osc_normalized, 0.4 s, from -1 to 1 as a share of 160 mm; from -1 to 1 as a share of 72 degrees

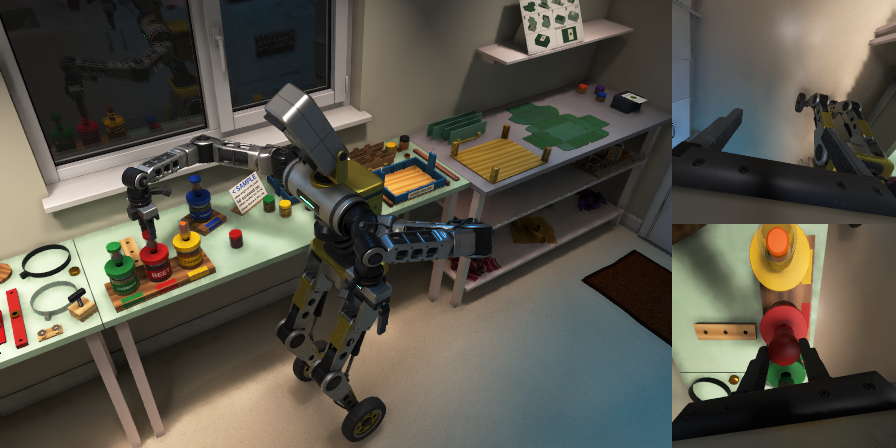R 497 -360 213, 2 0 -100, -15 99 0, 42. L 221 413 335, 0 0 -100, 0 -100 0, 110. Base. Camera 815 1066 1307, -48 -62 -62, -80 60 1

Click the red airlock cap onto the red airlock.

[-0.001, 0.000, -0.069, 0.000, 0.000, 0.000, 0.42, 0.000, 0.000, 0.000, 0.000, 0.000, 0.000, -1.00, 0.000, 0.000, 0.000]
